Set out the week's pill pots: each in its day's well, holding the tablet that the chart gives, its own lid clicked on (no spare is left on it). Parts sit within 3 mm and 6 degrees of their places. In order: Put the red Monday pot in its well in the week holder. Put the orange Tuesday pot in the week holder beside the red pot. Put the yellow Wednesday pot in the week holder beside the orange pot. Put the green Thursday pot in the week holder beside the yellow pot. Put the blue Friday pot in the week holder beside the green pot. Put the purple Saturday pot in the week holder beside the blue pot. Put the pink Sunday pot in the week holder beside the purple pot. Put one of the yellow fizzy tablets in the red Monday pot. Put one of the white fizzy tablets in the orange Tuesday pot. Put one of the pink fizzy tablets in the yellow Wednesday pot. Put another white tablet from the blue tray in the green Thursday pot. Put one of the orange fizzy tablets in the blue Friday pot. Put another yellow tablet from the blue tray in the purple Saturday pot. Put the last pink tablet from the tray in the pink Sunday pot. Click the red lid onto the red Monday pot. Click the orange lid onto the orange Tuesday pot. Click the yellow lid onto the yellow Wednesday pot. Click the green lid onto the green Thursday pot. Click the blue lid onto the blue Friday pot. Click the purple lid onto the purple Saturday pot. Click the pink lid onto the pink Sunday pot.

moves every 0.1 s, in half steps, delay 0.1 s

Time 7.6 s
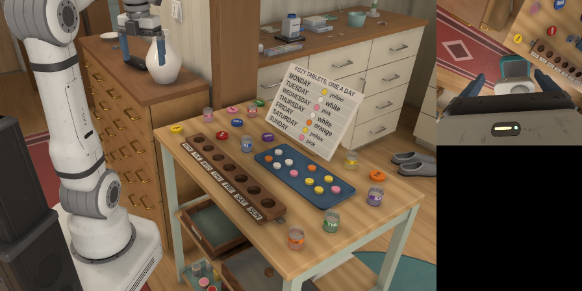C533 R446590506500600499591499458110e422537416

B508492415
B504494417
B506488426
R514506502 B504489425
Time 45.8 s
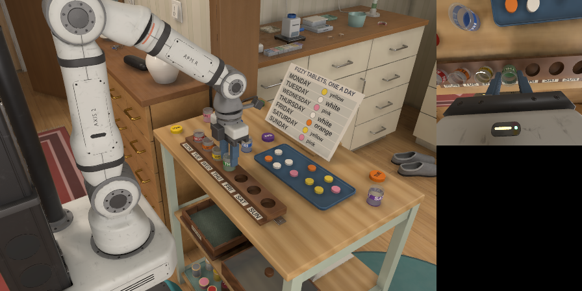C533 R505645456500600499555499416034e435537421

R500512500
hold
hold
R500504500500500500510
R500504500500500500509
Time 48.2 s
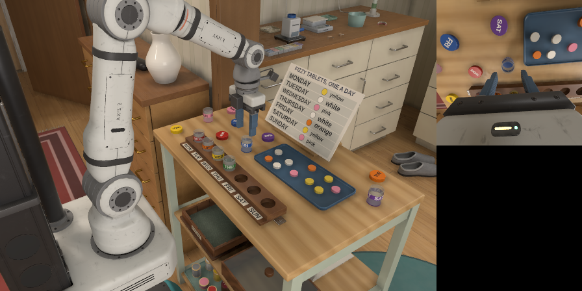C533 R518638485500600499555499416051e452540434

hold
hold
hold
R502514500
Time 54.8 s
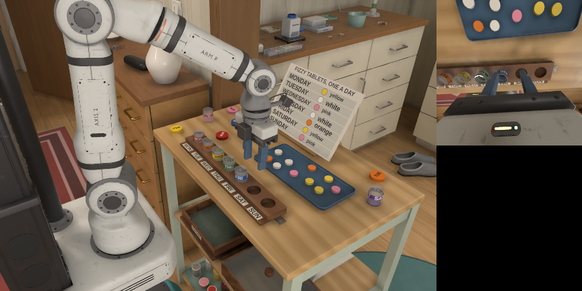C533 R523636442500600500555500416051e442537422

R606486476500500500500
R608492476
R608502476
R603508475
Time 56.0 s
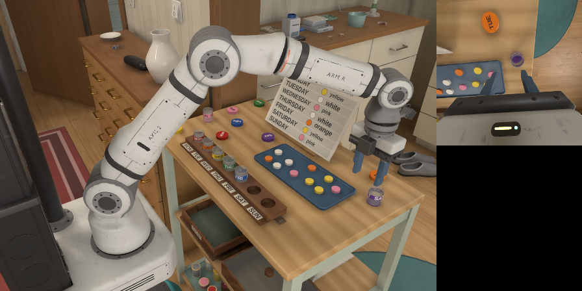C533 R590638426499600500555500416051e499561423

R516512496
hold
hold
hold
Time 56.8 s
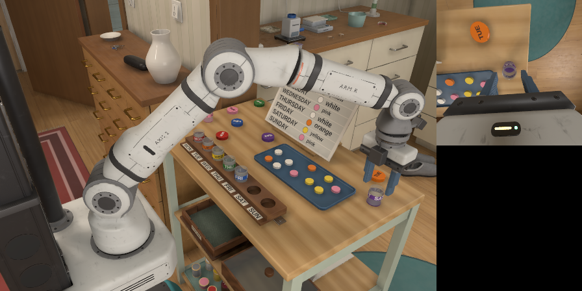C533 R595644424500600500555500416051e504565422

R500532500
R500520500
hold
R498504500
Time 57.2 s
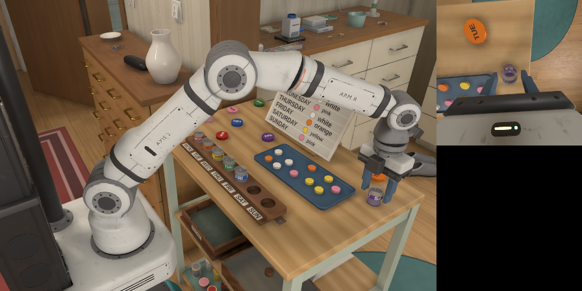C533 R595649424500600500555500416051e505566422

R498502500500500500479
hold
R500502500
hold
R500502500
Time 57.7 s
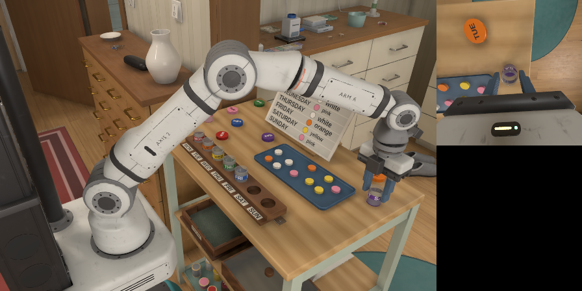C533 R594649424500600500555500416038e505566422

hold
hold
R500502500500500500494
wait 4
R498488500
R492472501
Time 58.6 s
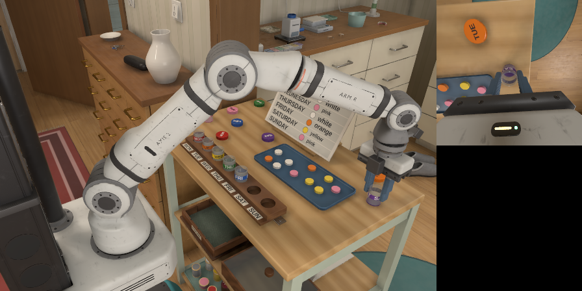C533 R594649425500600500555500416034e505566423

R466456501
R437452501
R416452504
R406462506
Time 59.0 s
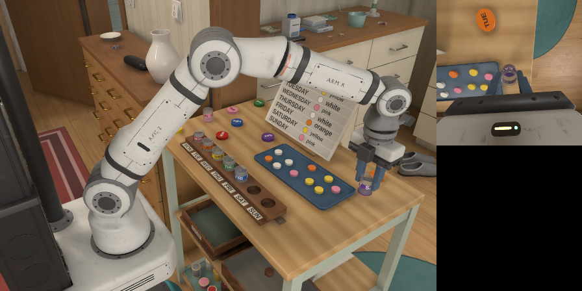C533 R585640425500600500555500416034e498560422

R398474507
R396482509
R397486511
R397488511
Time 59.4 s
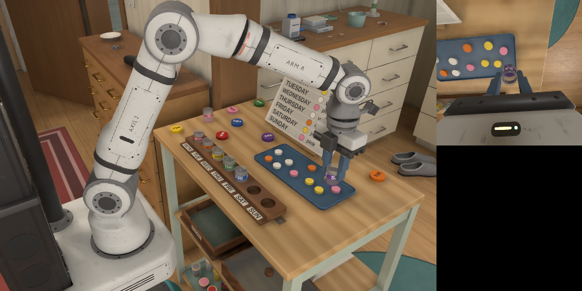C533 R564634427500600500555499416034e478547423

R394496510
R396508509
R396518509
R399524511
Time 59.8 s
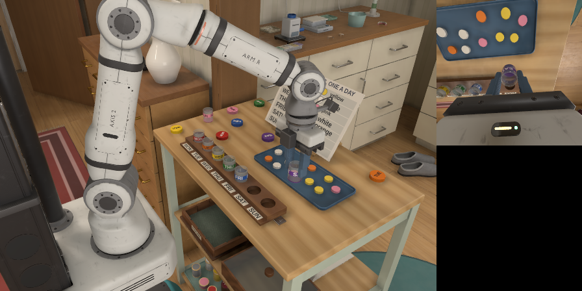C533 R542634429500600500555499416034e459540422

R406528510
R418530508
R442528505
R466524503
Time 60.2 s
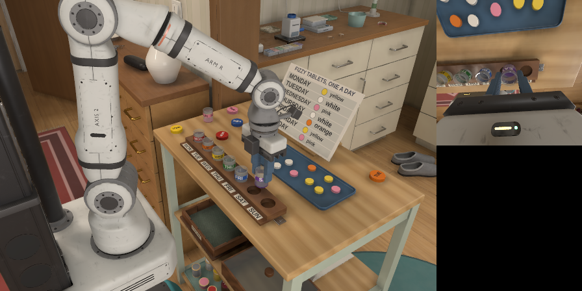C533 R523639431500600500555500416034e443538422

R486516502
hold
hold
hold
R502508500
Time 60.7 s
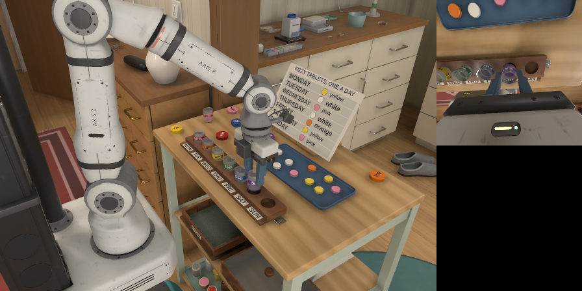C533 R520642431500600500555500416034e440537421

R502516500
R500520500
R500520500
R500520500
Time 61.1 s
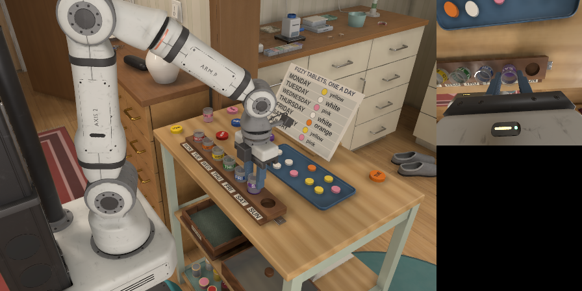C533 R520644431500600500555500416034e442537422

R500520500
hold
hold
R500502500
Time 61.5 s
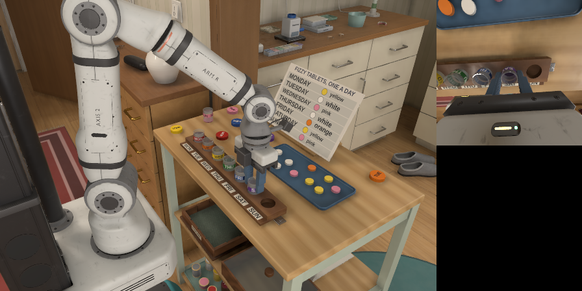C533 R520647431500600500555500416034e444538422

hold
R500502500500500500510
R500502498500500500509
hold
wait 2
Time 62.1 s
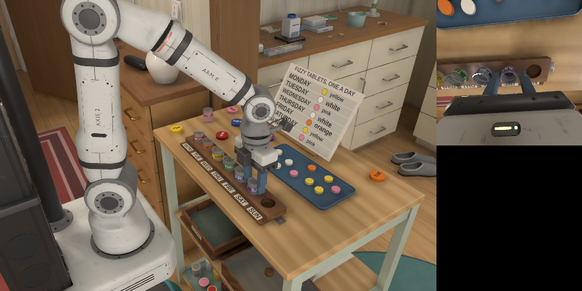C533 R520647431500600500555500416043e444538422

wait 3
R500486500
R500470502
R498462510
R494464525500500500508
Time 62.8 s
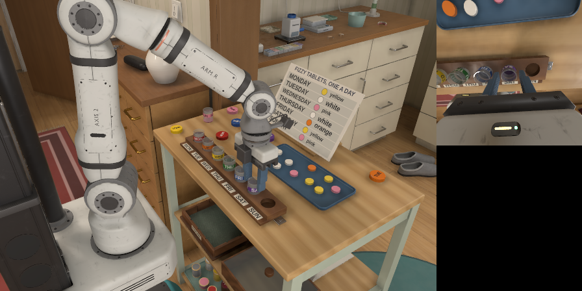C533 R520644431500600500555500416043e442537422

R484464553
R473466579
R470470595
R468476600
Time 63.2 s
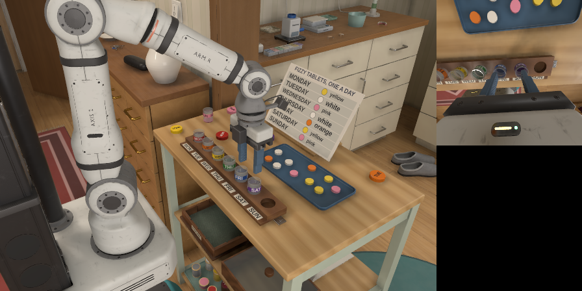C533 R517636442500600499555499416051e436537421

R469482602
R467488604
R467498606
R467504606
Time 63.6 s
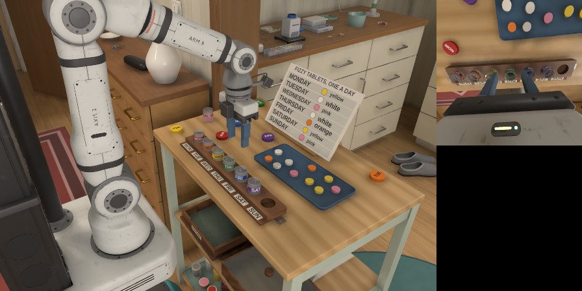C533 R510631463500600499555499416051e436537421

R467510604
R467512604
R467514606
R467514606
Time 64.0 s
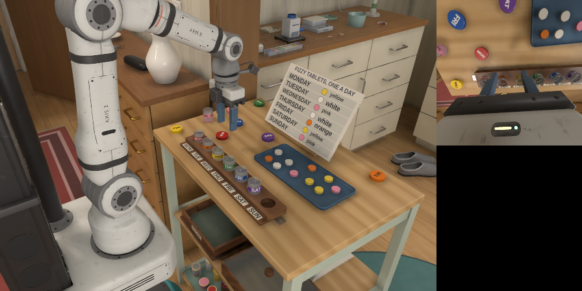C533 R503632485501600499555499416051e441538427

R467514604
R467516604
R467518606
R467518604
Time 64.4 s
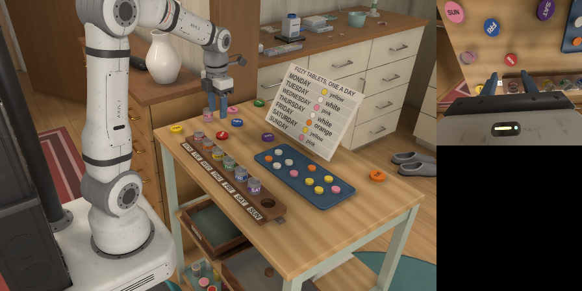C533 R496634508501600499555499416051e447540439

R470520599
R473522589
R479522566
R487520538
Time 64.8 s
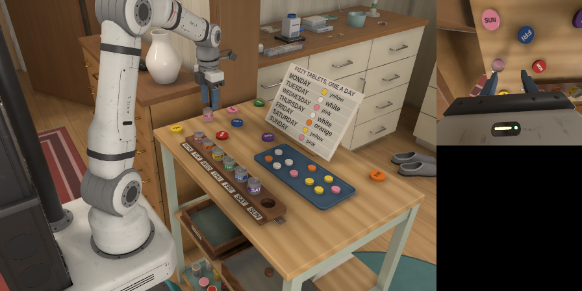C533 R490638528501600499555499416051e451544453

R496514517
hold
R500502500
hold
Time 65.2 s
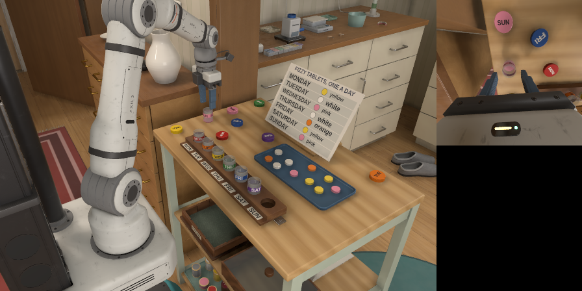C533 R488640534500600499555499416051e452546457

R500504500
R500516500
R500528500
R500538500
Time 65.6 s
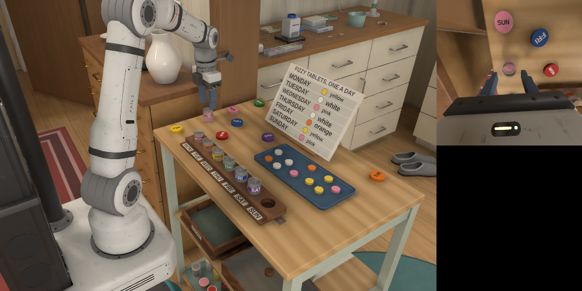C533 R488641534500600499555499416051e452546457

R500540500
R500532500
R500520500
hold
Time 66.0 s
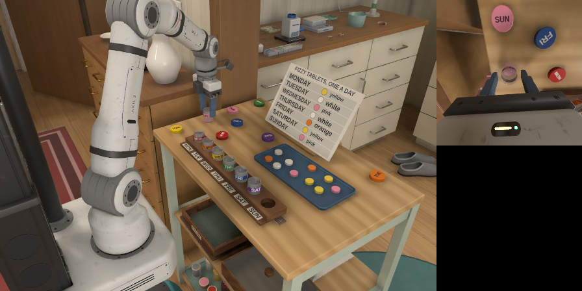C533 R488648534500600499555499416051e453547460

R500504500
R500502500500500500479
hold
hold
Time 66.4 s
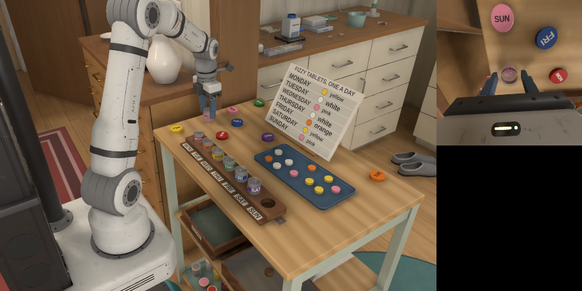C533 R488649534500600499555499416049e453547460

hold
hold
hold
R500502498500500500494
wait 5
R502490498
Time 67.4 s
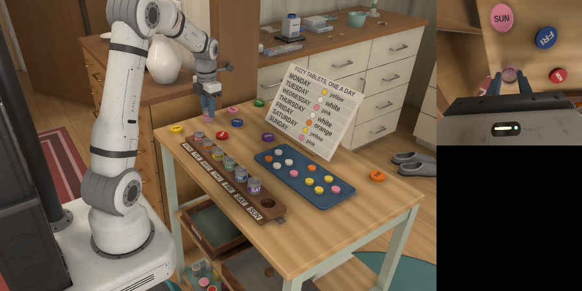C533 R488649533500600499555499416034e453547460

R505478491
R513468466500498500500
R525464436500496500500
R532462412500496500500
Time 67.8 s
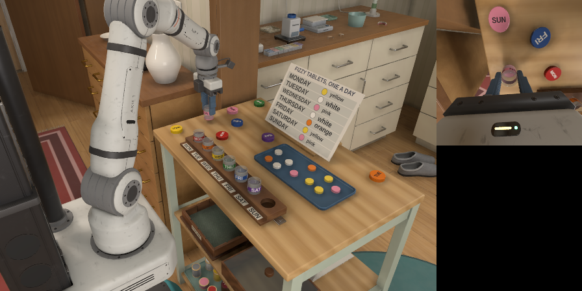C533 R490645531500600499555499417034e452546456

R536464404500496500500
R538468399500494500500
R537472397
R537474397498496500500
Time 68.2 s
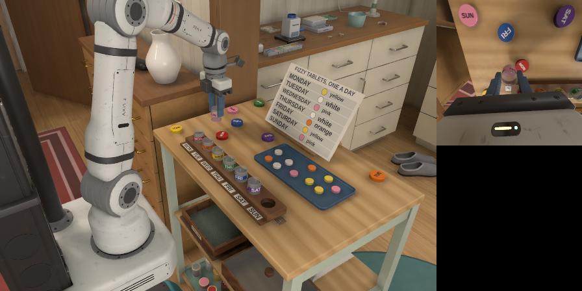C533 R497637511500600500558500419034e449540441

R539476395498494500500
R539482395498494498500
R537486393498494498500
R539490393498494500500
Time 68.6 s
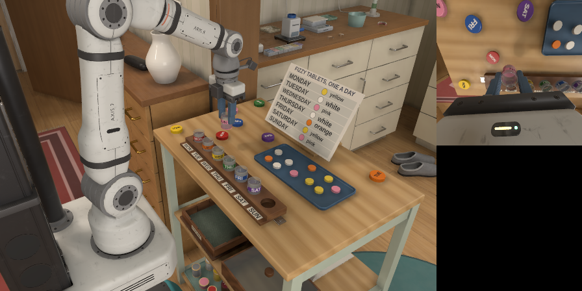C533 R505632489500600501561501421034e443538429

R541492393498494500500
R541494395498494498500
R541494395498494498500
R543494393498494500500
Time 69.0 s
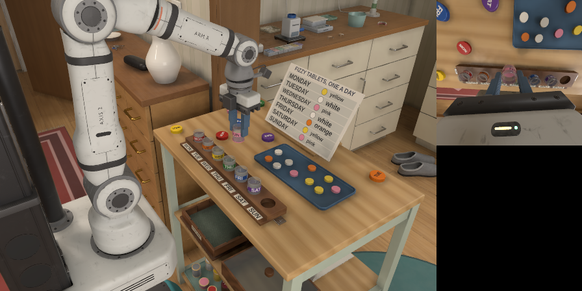C533 R513629466499600501565501424034e438537423

R543494393498494500500
R541494393498494498500
R537498393498494498500
R533508392498492498500
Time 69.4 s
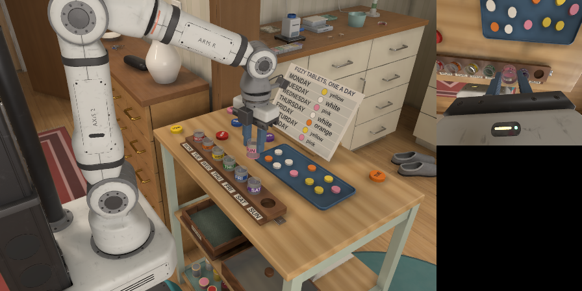C533 R521627444499600501568501427034e437537421

R529522397498492500500
R522548418498492500500
R514568443498492500500
R508564471498492498500
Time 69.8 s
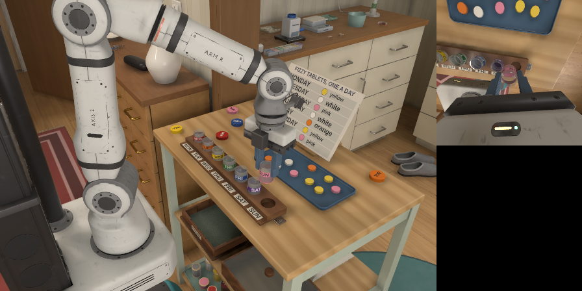C533 R527632423499600501572501430034e442537421

R502546488
R500524498
R500510500
hold
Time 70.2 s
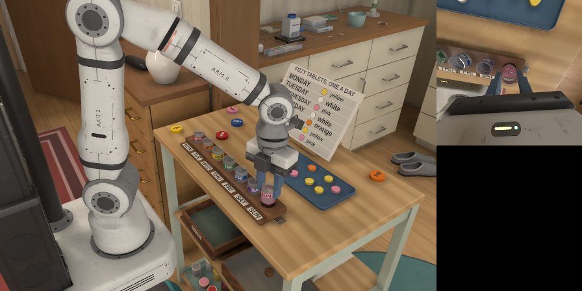C533 R527642419499600500574500433034e447538420

hold
R500508500
R500516500
R500520500
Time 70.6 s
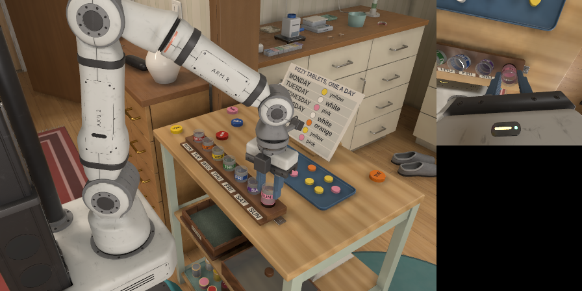C533 R528643419500600500574500433034e447538420

R500522500
R500520500
R500518500
R500512500
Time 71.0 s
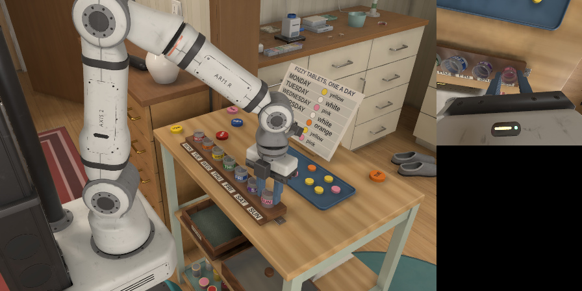C533 R528646419499600500574500433034e450538420

hold
hold
R500502500500500500510
R500502500500500500509
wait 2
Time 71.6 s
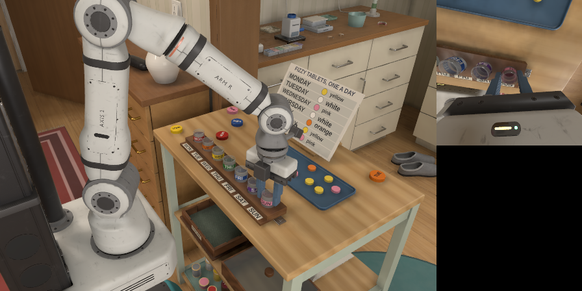C533 R528647419500600500574500433035e450538420

hold
hold
R500488500
R500474502
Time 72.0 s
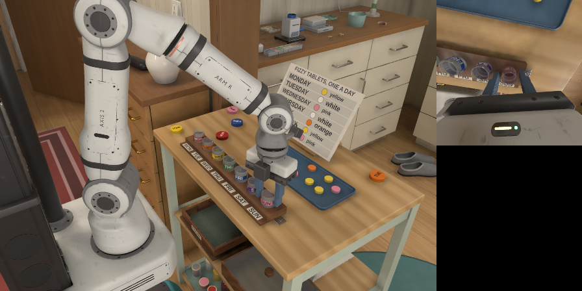C533 R528647419499600500574500433043e450538420

R507458505500494500500
R516452514500488500491
R539454531500480500500
R557464546500472500500
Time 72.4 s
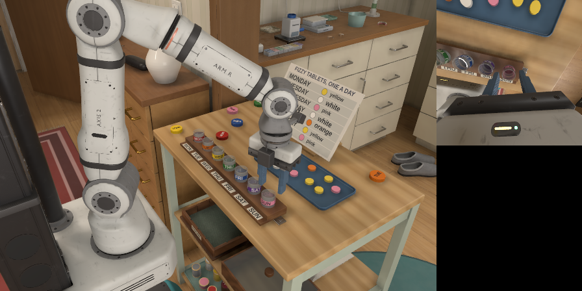C533 R530637421500600500578500438043e447538421

R571486556500470502500
R574506560500470500500
R574524560500468500500
R571536558500468500500
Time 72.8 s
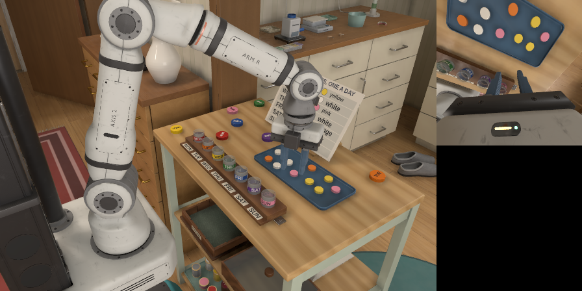C533 R545635433499600499590500457034e459540423

R562548549500470500500
R548554539502474498500
R528546522502482498500
R514532510502490500500
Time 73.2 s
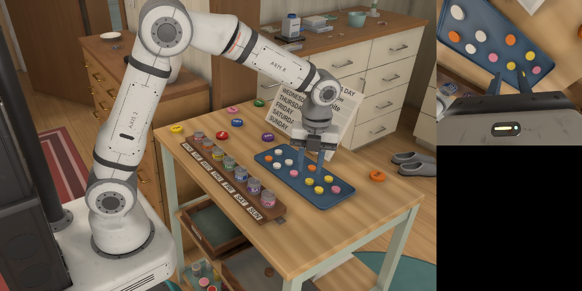C533 R557645443499600499597501476034e474546428

R505516503500494500500
hold
hold
hold
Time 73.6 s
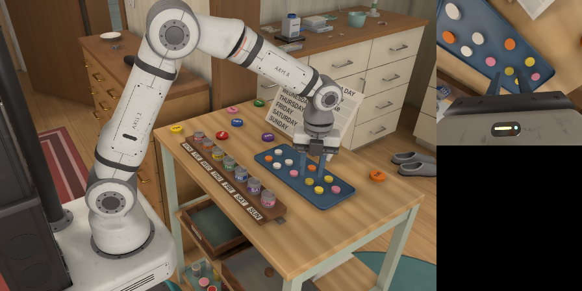C533 R558647444499600499598501480034e477547429

R500512498
R500520498
R500526498
R500528500
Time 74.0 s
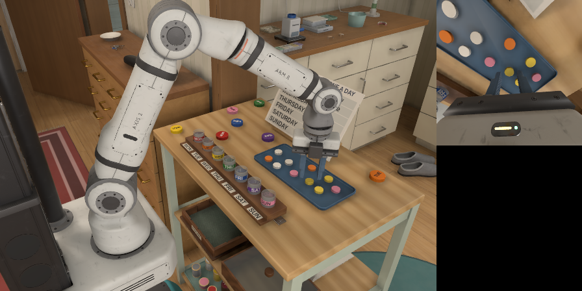C533 R558650443499600499598501480034e478548429

R500522500
R500514500
hold
hold
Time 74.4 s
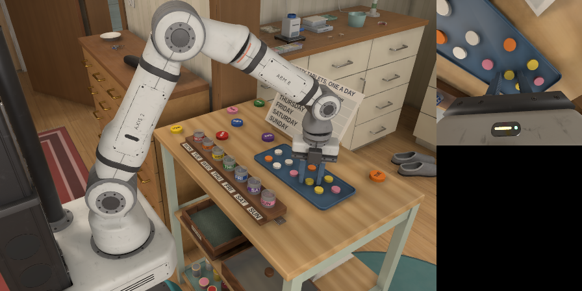C533 R558653443499600499598501480034e480549429

R500502500502500498485
hold
R500502500500500500500
R500502500
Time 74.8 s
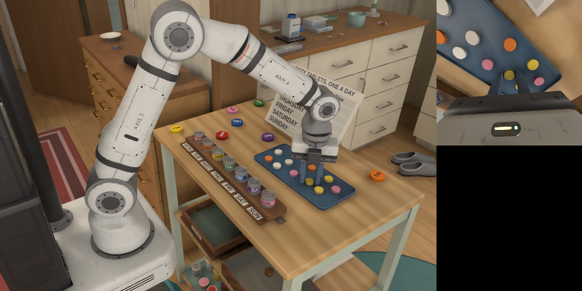C533 R558653443500600500598500480024e480548429

hold
hold
R500490500500500500496
R496478503500502500500
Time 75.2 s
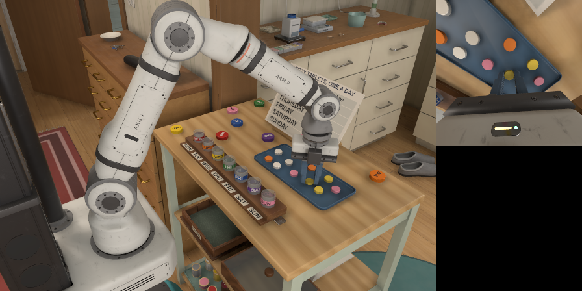C533 R558653443500600500598500480022e480548429

R480472513500508500500
R461470526500514500500
R437470540500518500500
R422470550500522500500
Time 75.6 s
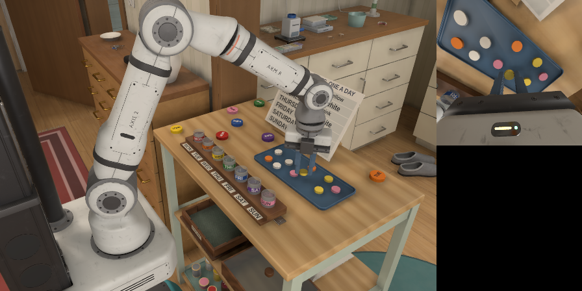C533 R553647447500600500596500473022e474546429

R415472555500524502500
R413474555500524502500
R413476555502522502500
R413478555502522502500
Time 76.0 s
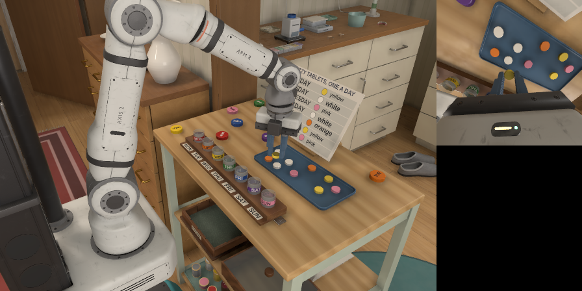C533 R535641459500600499590499457022e459541430

R413480555500524502500
R413480557500524502500
R411482558500526500500
R411484556500526502500
